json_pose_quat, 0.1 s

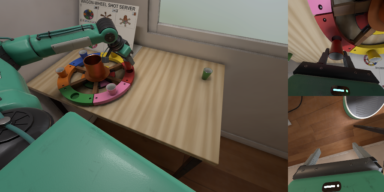R 337 -469 968, 0 0 -100, 0 100 0, 110. L 577 417 896, 44 -8 -90, 17 99 0, 45. Base. Head 32 50. Camera 118 40 1317, 54 33 -77, 52 -85 0
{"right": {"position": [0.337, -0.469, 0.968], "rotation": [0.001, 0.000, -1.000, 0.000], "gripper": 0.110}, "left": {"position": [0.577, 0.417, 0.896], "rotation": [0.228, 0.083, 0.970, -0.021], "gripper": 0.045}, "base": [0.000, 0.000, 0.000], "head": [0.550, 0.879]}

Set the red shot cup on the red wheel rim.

{"right": {"position": [0.336, -0.469, 0.968]}, "left": {"position": [0.578, 0.416, 0.896], "gripper": 0.036}}
